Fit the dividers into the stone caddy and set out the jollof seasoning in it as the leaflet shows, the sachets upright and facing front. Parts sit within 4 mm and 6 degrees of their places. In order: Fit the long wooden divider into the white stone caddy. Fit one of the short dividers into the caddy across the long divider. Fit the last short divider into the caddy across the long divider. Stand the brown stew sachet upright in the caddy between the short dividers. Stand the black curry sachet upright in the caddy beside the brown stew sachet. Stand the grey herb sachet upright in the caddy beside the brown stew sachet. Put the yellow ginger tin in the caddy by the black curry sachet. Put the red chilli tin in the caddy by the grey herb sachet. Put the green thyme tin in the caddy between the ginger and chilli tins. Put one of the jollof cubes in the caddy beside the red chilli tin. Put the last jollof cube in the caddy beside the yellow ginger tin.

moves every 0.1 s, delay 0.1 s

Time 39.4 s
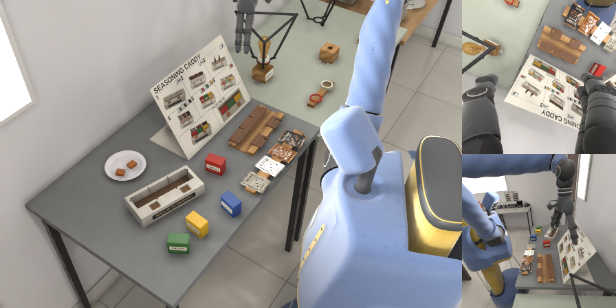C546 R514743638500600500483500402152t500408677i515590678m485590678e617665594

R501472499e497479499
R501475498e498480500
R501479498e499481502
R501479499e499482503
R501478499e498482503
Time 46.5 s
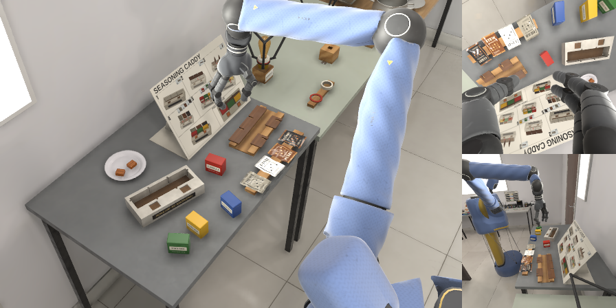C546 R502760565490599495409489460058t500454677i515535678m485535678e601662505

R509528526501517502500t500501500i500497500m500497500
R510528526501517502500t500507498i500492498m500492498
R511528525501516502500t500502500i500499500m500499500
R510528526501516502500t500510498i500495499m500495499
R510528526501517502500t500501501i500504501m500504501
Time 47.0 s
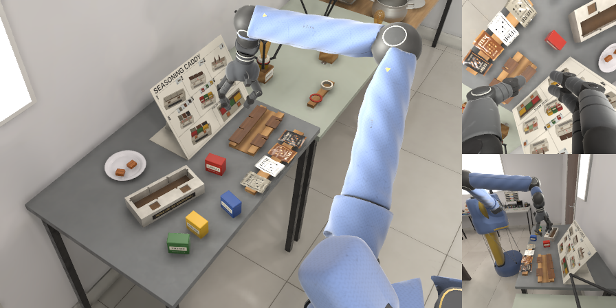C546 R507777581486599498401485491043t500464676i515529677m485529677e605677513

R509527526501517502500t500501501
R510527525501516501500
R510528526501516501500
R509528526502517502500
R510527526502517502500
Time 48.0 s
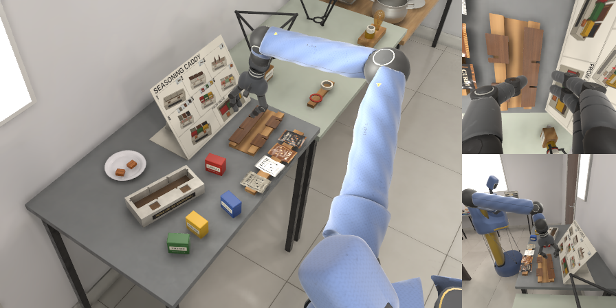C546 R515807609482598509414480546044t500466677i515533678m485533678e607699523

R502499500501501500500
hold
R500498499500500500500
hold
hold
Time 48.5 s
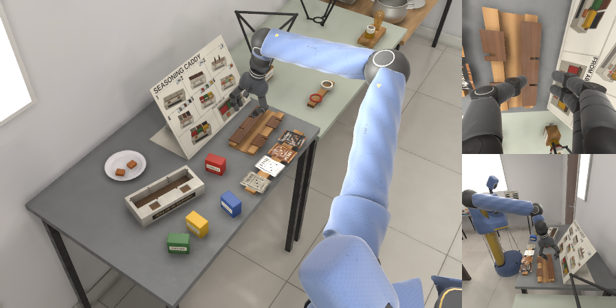C546 R515808610482598510415479548044t500466677i515533678m485533678e607700523

hold
hold
R501497497
R502496497
R502496497
R501497498
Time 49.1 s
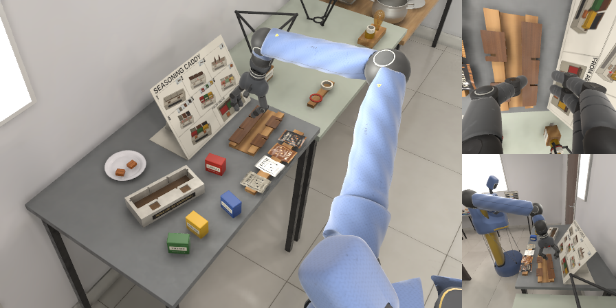C546 R516807609482598510415479548044t500466677i515533678m485533678e608699523

hold
hold
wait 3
R500508501
R500519504500501500500
R500525503
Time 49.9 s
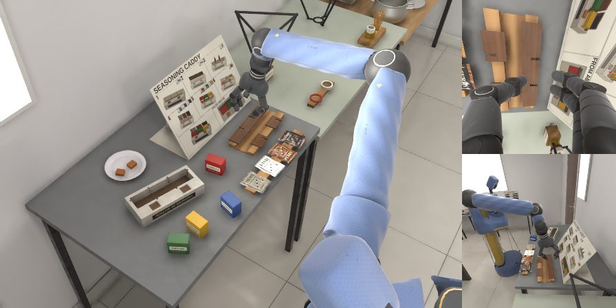C546 R516809610482598510415479548044t500466677i515533678m485533678e607700523

R501524500
R502518497
R503509497
R504505496
R505506496t500501500i500499500m500499500
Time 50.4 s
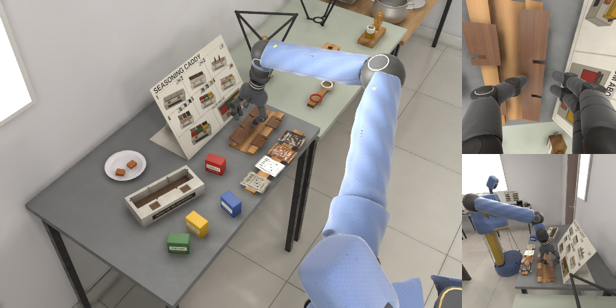C546 R516821611482598510415480549044t500466677i515533678m485533678e606705525

R505507497t500504499i500497500m500497500
R504505497501500501500t500506498i500496499m500496499
R503501497502500505500
R503500497504500508500
R504499497505500509500t500503500i500498500m500498500
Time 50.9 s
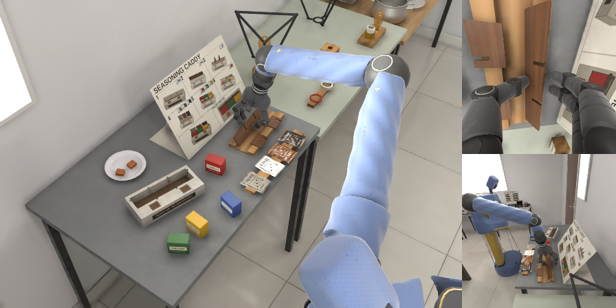C546 R518824609478597512416475548036t500470675i515529677m485529677e612703523

R504499497506500509500
R503500497504500507500t500502500
R503501497502500504500t500502500i500499500m500499500
R502501497t500502501i500498500m500498500
R502501498t500501501
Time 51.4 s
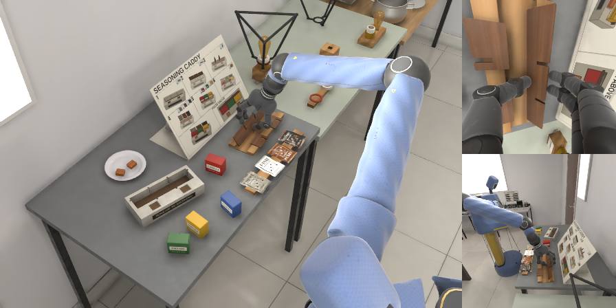C546 R520823608468593518419463546030t500475674i515527677m485527677e620702519

R502501498i500498500m500498500
R502499498500500500500t500500501i500498500m500498500
R502495499497500494500t500500501i500498500m500498500
R501490499493500488500t500501501i500497500m500497500
R499490499492500487500t500503500i500497500m500496500
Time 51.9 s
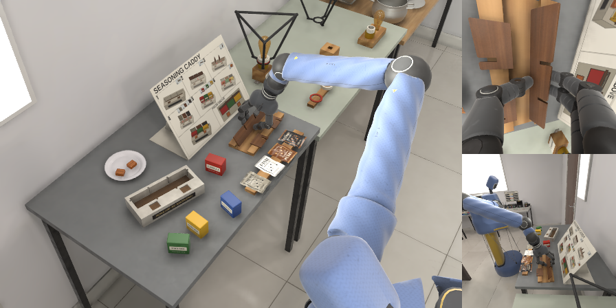C546 R521823608474595515417470547025t500477675i515524677m485524677e615701521

R499492499493500488500t500504499i500496499m500496499e465514517
R499492499494500489500t500502501i500497501m500497501
R499493499494500489500i500497501m500497501
R499494499495500490500
R500495499496500492500t500501500i500499500m500499500
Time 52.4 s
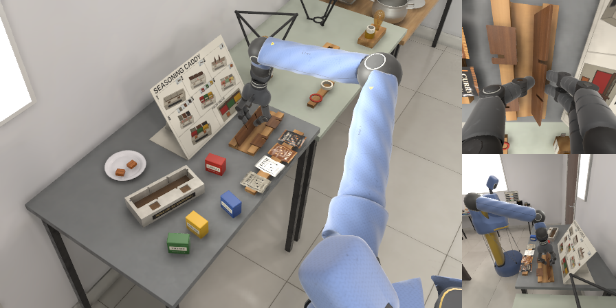C546 R521820608494600503413493550017t500480676i515520678m485520678e599706527

R501496498497500495500t500506498i500496498m500496498
Rt500504500i500495500m500495500
Rt500503501
Rt500502501m500497501
Rt500503500i500496500m500495500
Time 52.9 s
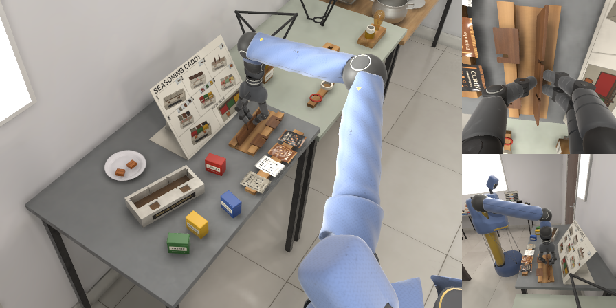C546 R521819608500600500413500550008t500485676i515515678m485515678e595707529

Rt500504500i500495500m500495500
Rt500504500i500495500m500495500
Rt500499500i500499500m500500499
Rt500504498i500497498m500496498
Rt500510495i500493496m500492496
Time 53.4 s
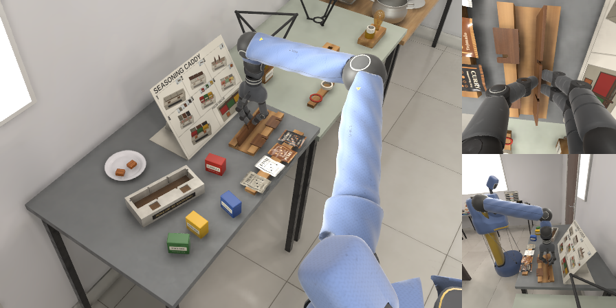C546 R521819608500600500413500550003t500487677i515512679m485512679e595707529

Rt500514494i500491496m500489496
hold
hold
R501484498500499500500e492488498
R500469497500496500500e486468493
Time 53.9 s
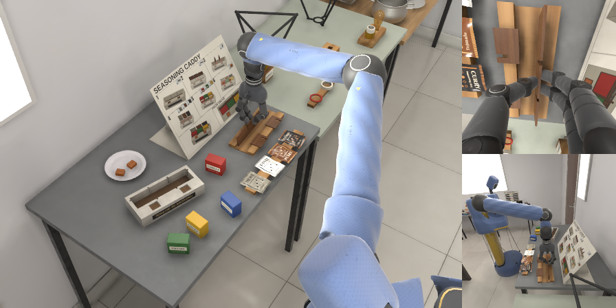C546 R521818608500600499413500549000t500488676i515511677m485511678e594704528

R496458492500486501500e486459489
R492456486500477501500e489463488
R486458478500471501500
R478464468500467501500
R472472459500465501500
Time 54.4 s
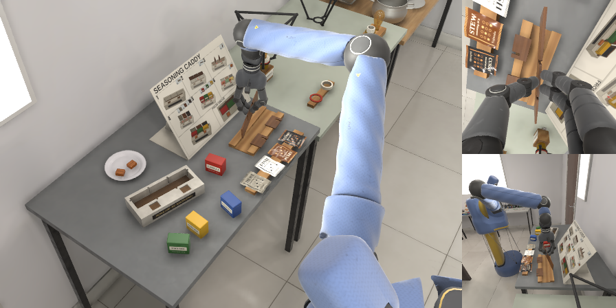C546 R516797600499600500401499513000t500489676i515511678m485511678e591682520

R469481454499465501500
R468489452499465501500
R466494452499464501500
R465496451499464501500e484486494
R466498451499465501500e481487495
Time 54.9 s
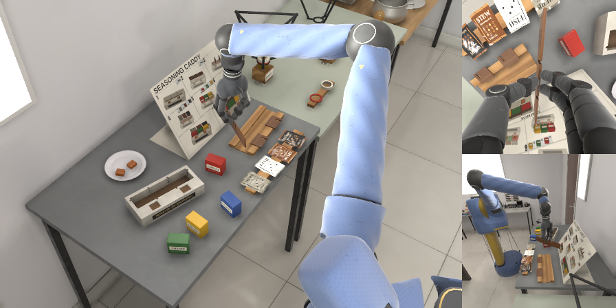C546 R497790575499600499416499446000t500489676i515511678m485511678e586670514

R465497452499465501500e480489496
R463498453498464501500e476490497
R461500456498464501500e470491497
R458502458498465501500e465492497
R456506462499465501500e459494497
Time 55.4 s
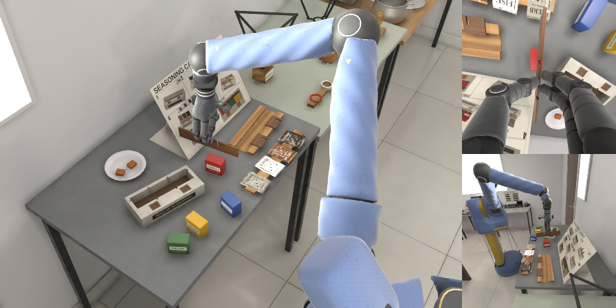C546 R479790551500600498463498407000t500489676i515511678m485511678e575663511

R454512467499464501500e454499499
R453516471498465501500e453507503
R454519472498465501500
R459520475499468501500
R466517478499474502500
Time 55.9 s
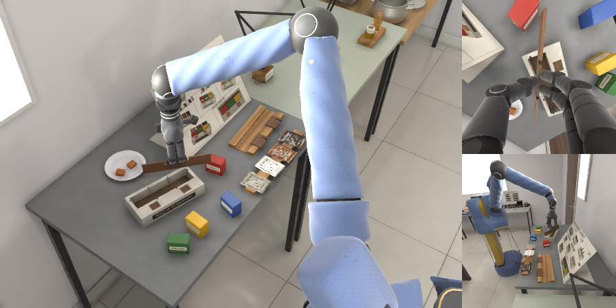C546 R451799531503600496536495407000t500489676i515511678m485511678e543660506

R475512483499480502500
R484507489500486502500
R491503495500493502500
R497500498500498501500
hold
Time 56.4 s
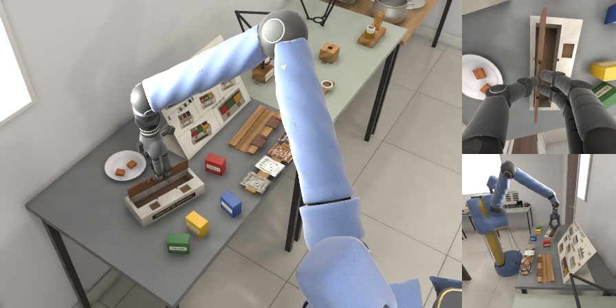C546 R441805525503600496561495421000t500489676i515511677m485511678e533660504

hold
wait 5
R501498499
hold
hold
R502499499499499498500
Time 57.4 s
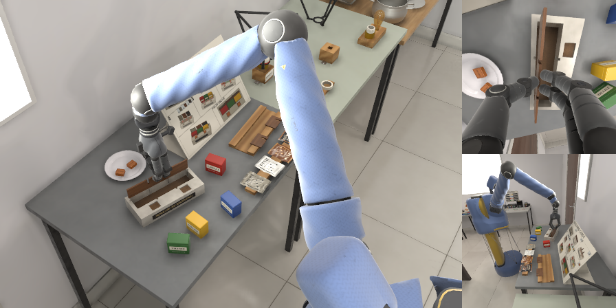C546 R440805525503600496561495421000t500489676i515511678m485511678e533660504

R502499498497498496500
R501501497498499497500
R501503498500500498500
R500502498
R499501498
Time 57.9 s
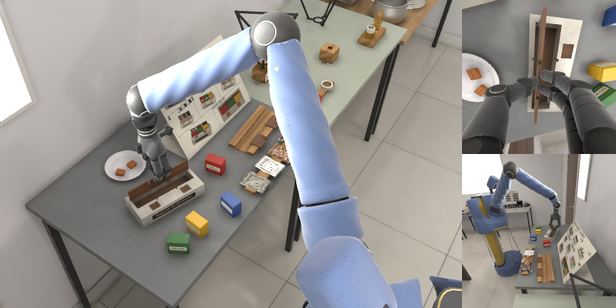C546 R440807524508599494562490422000t500489676i515511678m485511678e528661503

R501501499499500501500
R502502499499500502500
R502501499499500502500
R501499499
hold
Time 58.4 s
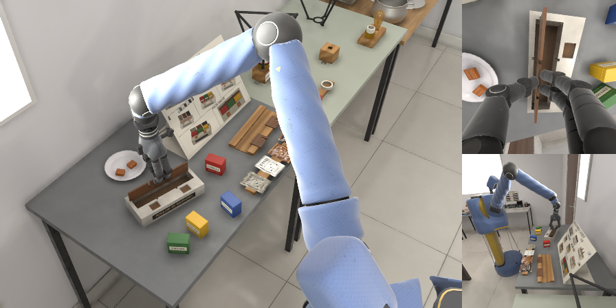C546 R441808524506600492562490422000t500489676i515511677m485511678e530662505

hold
hold
R501498499
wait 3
R501498499
R501499499
R501500499
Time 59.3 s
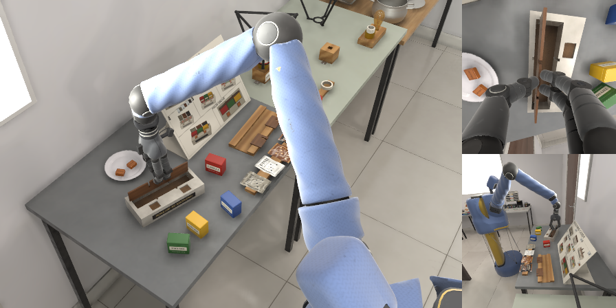C546 R441808525506600492562490422000t500489676i515511677m485511678e530662505

R501503499
R501505499
R501509498
R501512498
R501510499
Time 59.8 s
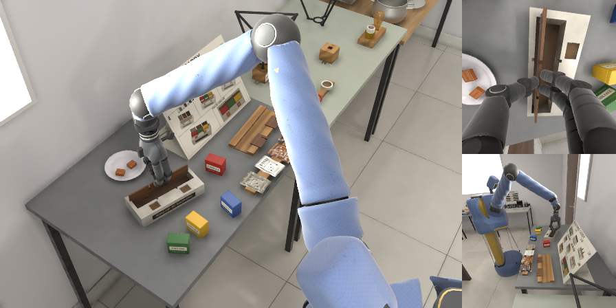C546 R441813524506599492562490422000t500489676i515511677m485511678e529664506

R501505499
R501501499
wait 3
Rt500508496i500493497m500492497
Rt500503499i500498499m500497499
Rt500499500i500501500m500501500
Rt500498500i500502500m500502500
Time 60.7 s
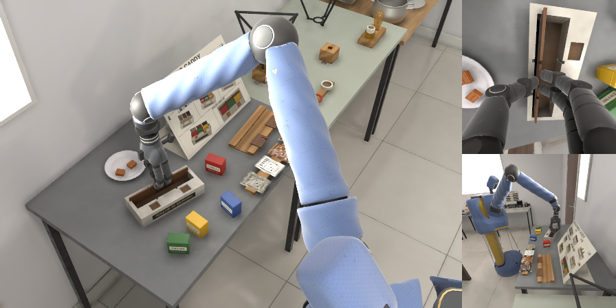C546 R440815524506600492562490422000t500489676i515512678m485511678e528666507

Rt500496500i500503500m500503500
R501499499t500495500i500504499m500504499
Ri500503500
Rt500495501i500501500m500502500
hold
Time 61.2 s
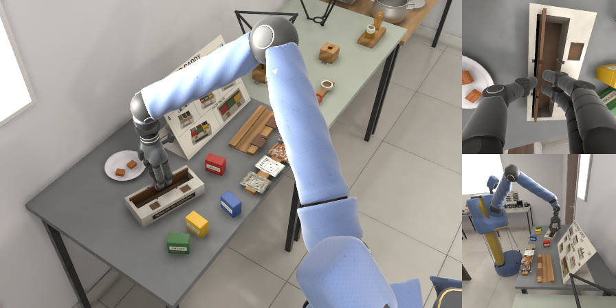C546 R441815524506600492562490422009t500485675i515517677m485516677e528666507

Rt500496501
hold
hold
Rt500497502
R501493499
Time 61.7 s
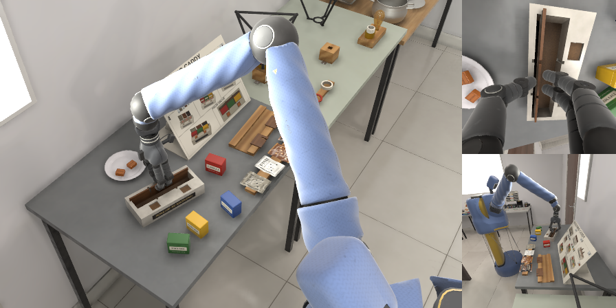C546 R441815524506600492562490422010t500483675i515516678m485517678e528666507

R502481500
R508475504500506500500t500491500i500509500m500509500
R516477510500516500500t500485500i500516501m500516500
R526484517499525500500
R534490524498532499500i500509500
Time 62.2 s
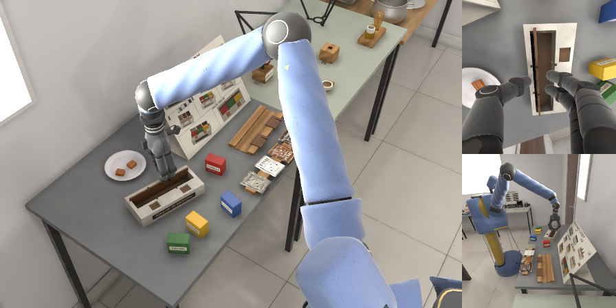C546 R446806528504600491548490413033t500471677i515526678m485527678e536663507

R538494528498536499500
R539497529499537499500
R540499528499537499500e541513511
R540500527499537499500e530494497
R539500526499537500500e522483489
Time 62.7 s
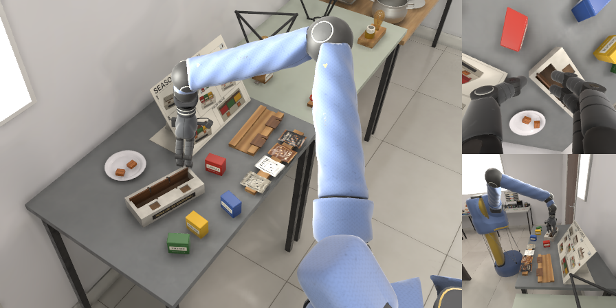C546 R468805546496599487474486404044t500466677i515532678m485533678e567670516

R539501526499536500500e521485489
R540502527499536500500e523490492
R540503527499536501500e531502499
R540503525499535501500e540514504
R540504524500535501500e542519505
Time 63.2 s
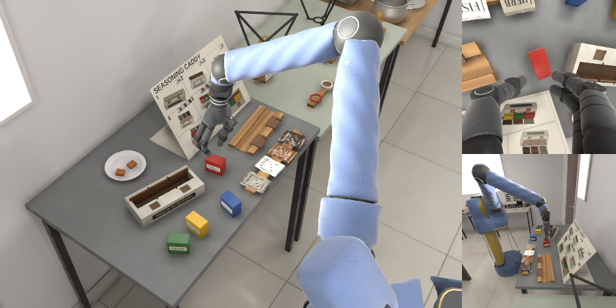C546 R488806560487599490423483439044t500466677i515532678m485533678e580665512

R539504524500535501500e539518503
R539504524500536501500e535515501
R540504524500537501500
R540504523500537501500
R538504522501534501500
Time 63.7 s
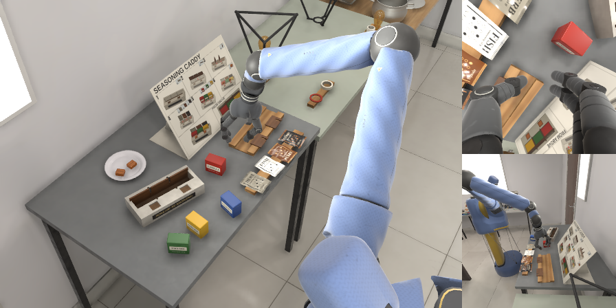C546 R509809575480598500402480504044t500466677i515532678m485533678e603673511

R532504519501529500500
R526502515501524500500
R517501510501516500500
R511499505501509500500
R505498501500504500500
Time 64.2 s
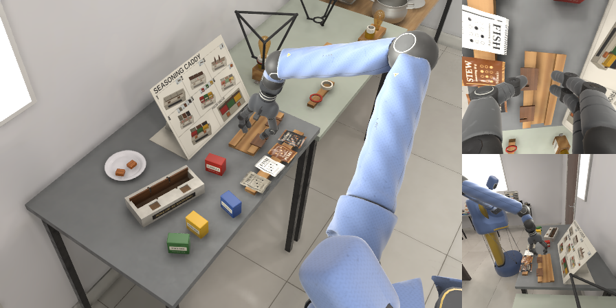C546 R524812585481598510415479547044t500466677i515532678m485533678e616677509

hold
R500499499
hold
hold
hold
hold
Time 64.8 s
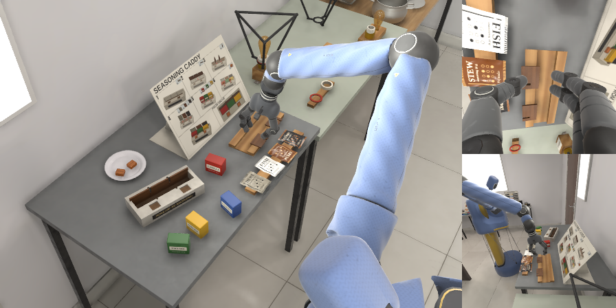C546 R524812585481598510415479548044t500466677i515532678m485533678e616677509

hold
hold
R500498498
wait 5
R500505500
R500512501
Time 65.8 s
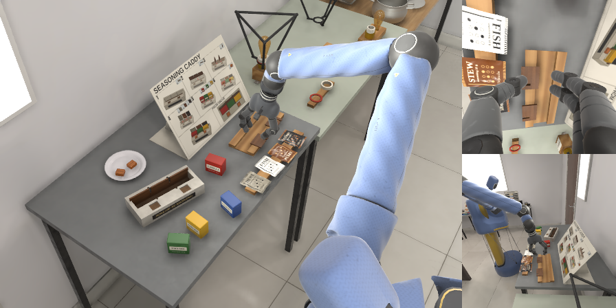C546 R524812585481598510415479548044t500466677i515532678m485533678e616677509

R500516501
R501516500501501500500e493509508
R501511498e494507506
R502507497
R504506496500500500500
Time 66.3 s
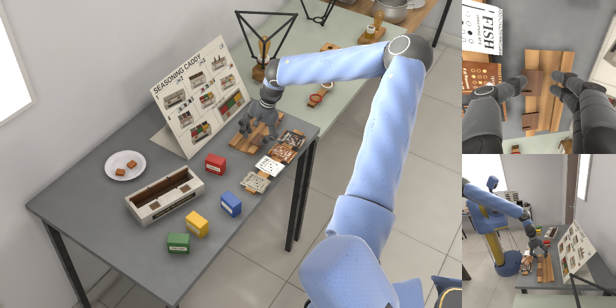C546 R524820585482598510415479549044t500466677i515532678m485533678e614681512

R506507496t500501500
R505508497t500504499i500498500m500497500
R504508497t500506498i500496499m500496499
R503504497501500502500
R502500497503500504500t500504499m500497499
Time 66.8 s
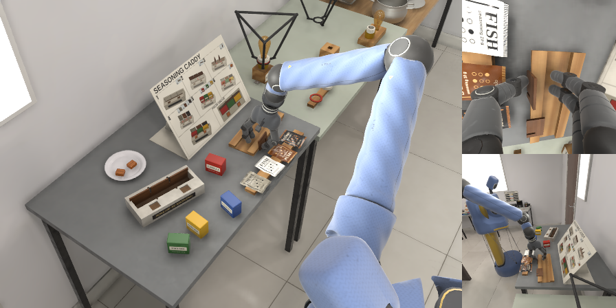C546 R527825584481598511415478549036t500470675i515529677m485529677e616682512

R503499497503500505500t500503500i500498500m500498500
R504498497502500505500t500504500i500497500m500497500
R503497498502500503500t500504500i500497500m500497500
R503495498t500504500i500496500m500496500
R502495497t500505499i500495499m500495499
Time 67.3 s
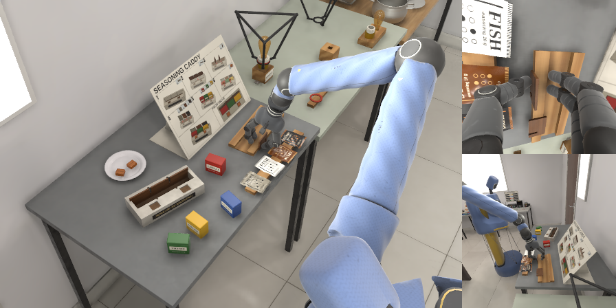C546 R528825583475596514417471548028t500475675i515526677m485526677e621682510

R502496497500500501500
R503498498t500506499i500494499m500494499
R503497498500500499500t500504500i500497500m500497500
R502494498497500495500t500505499i500496500m500496500
R502491498494500490500t500506498i500495499m500495499
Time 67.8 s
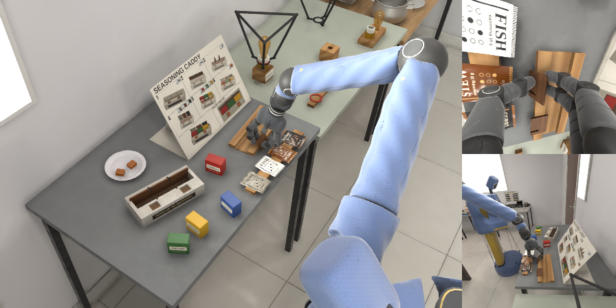C546 R529823582478597513416474548014t500482674i515519676m485519676e620680509

R500492499492500487500t500498503i500499502m500499502e466503517
R499494500492500485500t500494503i500504502m500503502e466515522
R499495500493500488500t500499501i500500501m500500501e471517520
R499495499495500492500t500499500i500501500m500500501e477511514
Rt500505499i500496499m500496499
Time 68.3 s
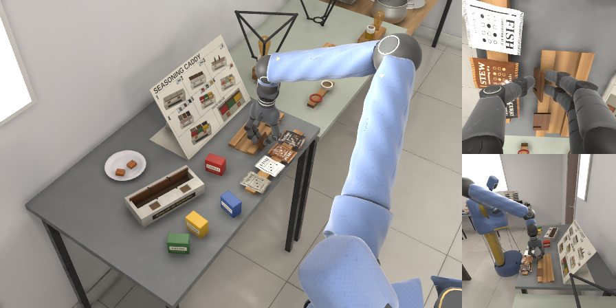C546 R530820582498600500413498550014t500482675i515519678m485518678e606683516

Rt500508498i500494498m500494498
R501498498500500499500t500499501i500500501m500499500
Rt500501500i500498500m500497500
Rt500501502i500498501m500498501
Rt500502501m500497501
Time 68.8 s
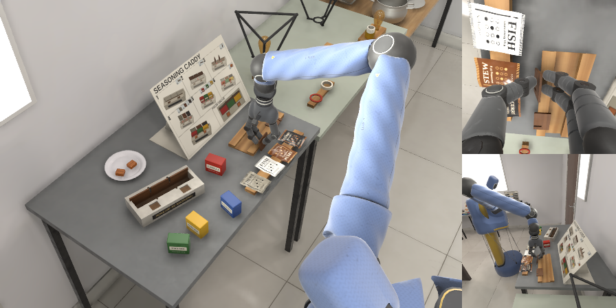C546 R529820582500600500413500550006t500485676i515515677m485514677e605683517

Rt500503501i500497501m500496501
Rt500504500i500496500m500495500
Rt500499500i500496500m500494500
Rt500502499i500499499m500498499
Rt500506497i500497498m500495497
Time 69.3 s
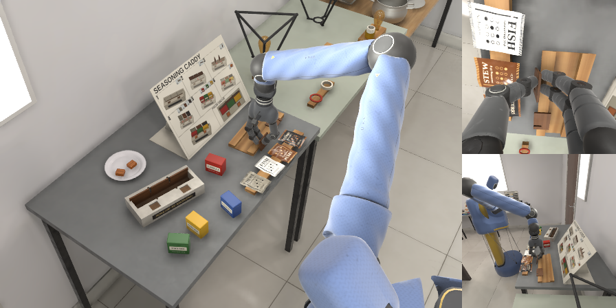C546 R529820582500600500413500550003t500486677i515512678m485510679e605683517

Rt500512495i500494497m500493496
Rt500513494i500492497m500492496
Rt500512495m500492497
hold
hold
R500485499
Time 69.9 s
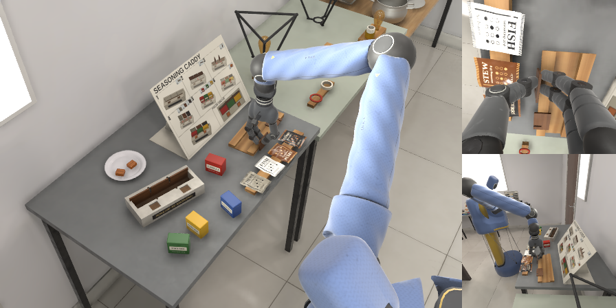C546 R529820582500600500413500550000t500488676i515512677m485510678e605683517

R497471497500498500500
R487463489500492500500
R477465480500485500500
R466473473500482501500
R458483468500481501500
